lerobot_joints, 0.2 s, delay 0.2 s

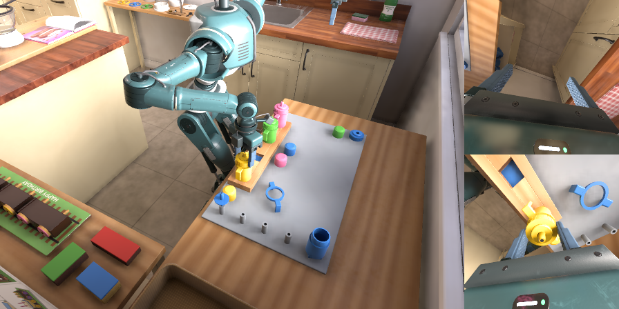R joints 77 108 -86 130 -92 81 -37, 255 -436 124, 0 0 -100, 86 -52 0, 57. L joints -21 126 27 89 123 -92 14, 430 416 341, 0 0 -100, 0 100 0, 110. Torso joints 365. Base. Camera 441 -1120 791, -23 70 -68, 95 32 0
{"right_j1.pos": 77.4, "right_j2.pos": 108.4, "right_j3.pos": -86.1, "right_j4.pos": 130.1, "right_j5.pos": -92.1, "right_j6.pos": 81.3, "right_j7.pos": -36.9, "right_grip.pos": 52, "left_j1.pos": -21.5, "left_j2.pos": 126.0, "left_j3.pos": 27.1, "left_j4.pos": 88.8, "left_j5.pos": 123.1, "left_j6.pos": -91.6, "left_j7.pos": 14.5, "left_grip.pos": 100, "t1.pos": 364.7, "forward.pos": 0.0, "left.pos": 0.0, "turn_left.pos": 0.0}

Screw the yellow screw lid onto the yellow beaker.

{"right_j1.pos": 76.8, "right_j2.pos": 108.4, "right_j3.pos": -85.8, "right_j4.pos": 130.2, "right_j5.pos": -92.2, "right_j6.pos": 80.9, "right_j7.pos": 14.8, "right_grip.pos": 46, "left_j1.pos": -21.5, "left_j2.pos": 126.1, "left_j3.pos": 27.2, "left_j4.pos": 88.6, "left_j5.pos": 123.2, "left_j6.pos": -91.7, "left_j7.pos": 14.5, "left_grip.pos": 100, "t1.pos": 363.3, "forward.pos": 0.0, "left.pos": 0.0, "turn_left.pos": 0.0}
